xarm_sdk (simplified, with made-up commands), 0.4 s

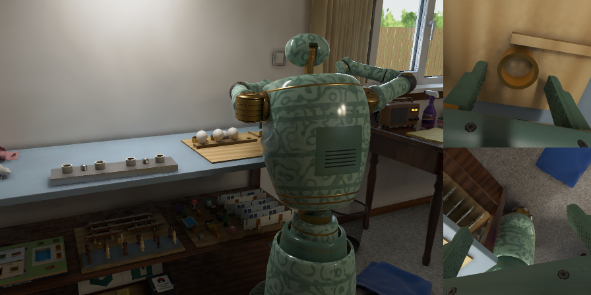R 459 -369 171, 0 1 -100, -33 -94 -1, 110. L 624 -33 54, -1 -1 -100, 100 9 -1, 68. Base. Camera -1203 734 522, 92 -27 -28, -28 -96 1
right.set_servo_cartesian([459.3, -369.4, 170.7, -179.6, 0.3, -19.5])
right.set_gripper_position(848)
left.set_servo_cartesian([623.8, -32.7, 54.0, -179.5, 0.5, 95.4])
left.set_gripper_position(523)
base.move(0.0, 0.0, 0.0)

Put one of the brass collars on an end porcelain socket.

right.set_servo_cartesian([459.2, -369.1, 170.7, -179.6, 0.3, -19.5])
right.set_gripper_position(850)
left.set_servo_cartesian([625.2, -31.9, 38.7, -179.6, 0.5, 95.4])
